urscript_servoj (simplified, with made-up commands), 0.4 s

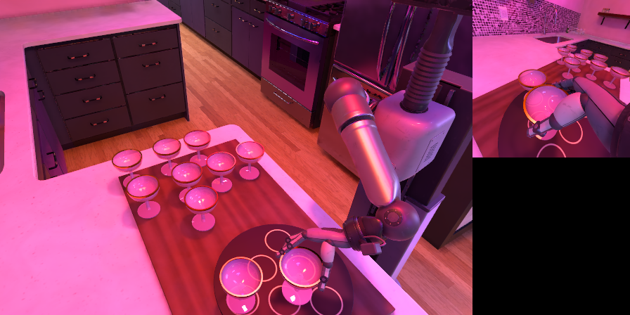R joints 128 -16 55 71 94 88 -9, 559 108 1056, 63 9 -77, 14 -99 0, 81, tips 12 -9 103, 19 91 104, 3 82 105, -10 81 102. Torso joints 750. Base. Camera 869 309 1623, -47 -62 -63, -80 60 0
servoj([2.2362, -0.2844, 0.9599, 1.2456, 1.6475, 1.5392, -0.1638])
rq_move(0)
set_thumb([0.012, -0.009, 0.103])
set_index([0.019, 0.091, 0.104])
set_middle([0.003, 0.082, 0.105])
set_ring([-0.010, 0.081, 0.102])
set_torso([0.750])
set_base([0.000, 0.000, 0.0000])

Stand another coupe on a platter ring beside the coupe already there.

servoj([2.2180, -0.2836, 0.9555, 1.2315, 1.6304, 1.5314, -0.1674])
rq_move(40)
set_thumb([0.013, 0.020, 0.106])
set_index([0.017, 0.070, 0.108])
set_middle([0.004, 0.071, 0.105])
set_ring([-0.010, 0.080, 0.102])
